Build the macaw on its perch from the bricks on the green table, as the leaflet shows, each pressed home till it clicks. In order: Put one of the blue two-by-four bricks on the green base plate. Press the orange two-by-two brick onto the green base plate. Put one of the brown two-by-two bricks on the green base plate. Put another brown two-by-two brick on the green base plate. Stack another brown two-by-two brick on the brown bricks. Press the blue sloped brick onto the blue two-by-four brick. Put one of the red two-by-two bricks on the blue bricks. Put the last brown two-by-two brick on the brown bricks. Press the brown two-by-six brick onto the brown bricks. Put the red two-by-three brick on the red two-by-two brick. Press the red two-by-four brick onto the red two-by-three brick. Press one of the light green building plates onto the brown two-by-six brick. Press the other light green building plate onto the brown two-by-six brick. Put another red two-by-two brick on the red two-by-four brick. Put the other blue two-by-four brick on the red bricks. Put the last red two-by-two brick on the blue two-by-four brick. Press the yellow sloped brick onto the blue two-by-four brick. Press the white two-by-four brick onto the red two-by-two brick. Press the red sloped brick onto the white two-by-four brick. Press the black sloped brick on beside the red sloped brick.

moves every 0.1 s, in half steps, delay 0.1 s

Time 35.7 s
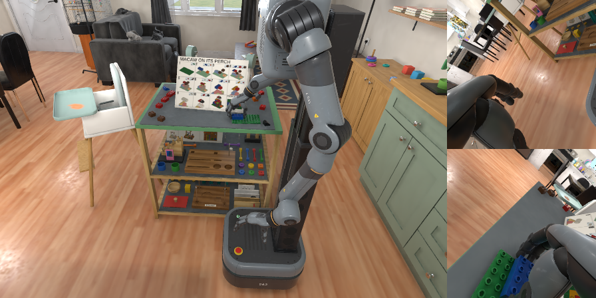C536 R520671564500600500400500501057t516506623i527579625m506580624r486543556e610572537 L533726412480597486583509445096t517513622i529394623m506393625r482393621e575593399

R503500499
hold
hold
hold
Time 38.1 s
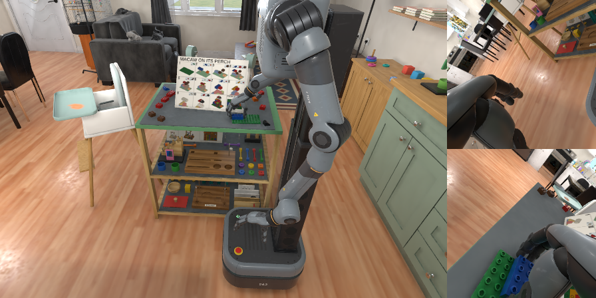C536 R520671564499600499400499501059t516506623i527581625m506581624r486543556e611570539 L533726413480597486583509444096t517513622i529394623m506393625r482393621e575593399

Rt500499500i500502500m500501500
Rt500498500i500502500m500502500
Rt501495500i501507500m500506500r500499502
Ri501508500m500508500r500499505
Rt501498500i501505500m500506500r500497506
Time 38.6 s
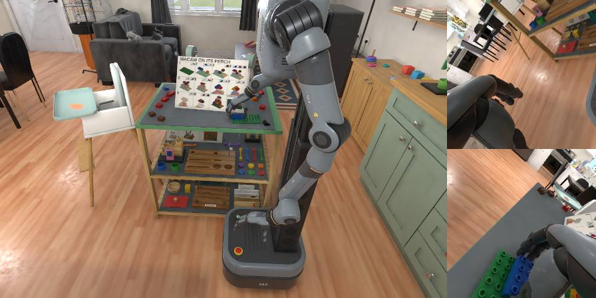C536 R521671564499600499400499501066t516502623i527585625m506585624r486543557e611570539 L533726413480597486583509444096t517513622i529394623m506393625r482393621e575593399

Rt501501500r500498506
R500498500r500499505
R500488500r500500504
R499472502t500502501
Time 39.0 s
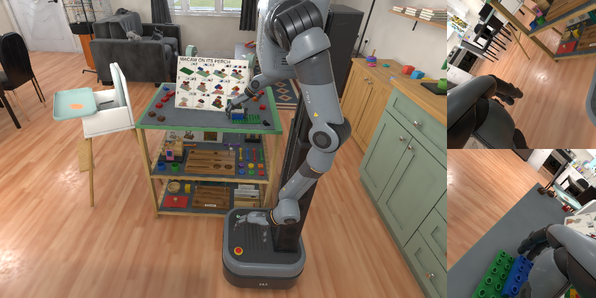C536 R520671564499600499400499501073t517501623i528590625m506591624r487540564e611570539 L533726413480597486583509444096t517513622i529394623m506393625r482393621e575593399

R493448512
R483426523t500501500
R469414542500504500500
R457410558500510500500e497502517
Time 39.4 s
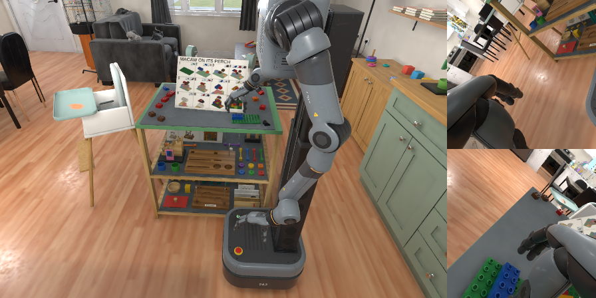C536 R519660566499600499400499501071t517503624i528590625m506591624r487540566e614566540 L533726413480597486583509444096t517513622i529394623m506393625r482393621e575593399

R449410562500516500500e486518510
R446412560501522498500e480528513
R438416558501526498500e468544518
R428422551500526500500
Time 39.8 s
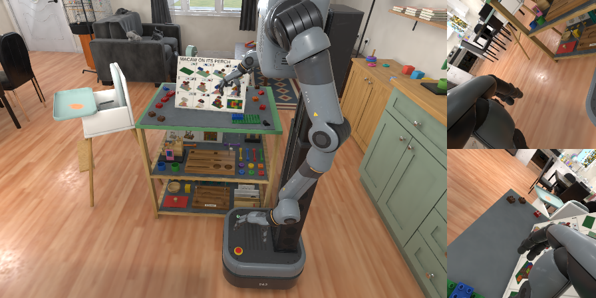C536 R508641579499600499401499512071t517502623i528590625m506591624r487540566e612569544 L533726413480597486583509444096t517513622i529394623m506393625r482393621e575593399

R411436536502528501500
R396452522502530501500
R387470507500530500500
R383484495500528500500
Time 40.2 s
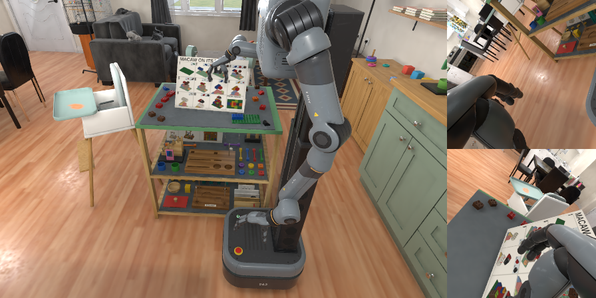C536 R490627587499600499405499533071t517502623i528590625m506591624r487540566e597583549 L533726413480597486583509444096t517513622i529394623m506393625r482393621e575593399

R379490490503526499500
R379492490503524499500
R378490492500522500500
R390486499500520500500
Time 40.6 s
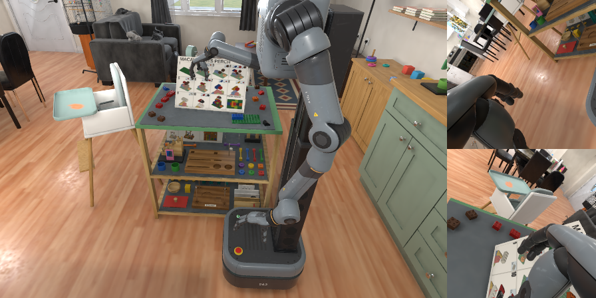C536 R464624586500600500414500551071t517502623i528590625m506591624r487540566e570597553 L533726413480597486583509444096t517513622i529394623m506393625r482393621e575593399

R445474524502514501500
R505466548502506501500
R544468554
R556476542
